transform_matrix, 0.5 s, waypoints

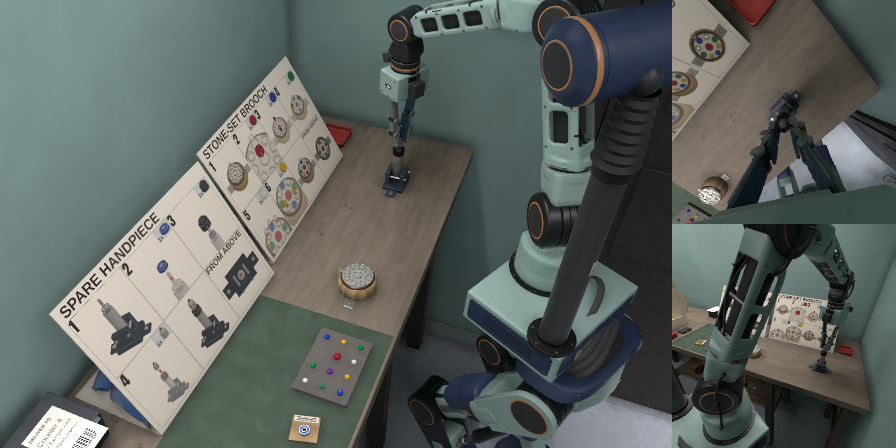R 483 -21 997, 0 0 -100, -5 -100 0, 19. Camera -383 925 1914, 55 -47 -69, -65 -76 0
matrix: 0.999 -0.049 0.000 0.483 -0.049 -0.999 0.002 -0.021 0.000 -0.002 -1.000 0.997; gripper: 0.019

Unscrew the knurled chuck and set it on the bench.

matrix: 0.999 0.042 0.003 0.483 0.042 -0.999 0.005 -0.022 0.003 -0.005 -1.000 0.999; gripper: 0.000
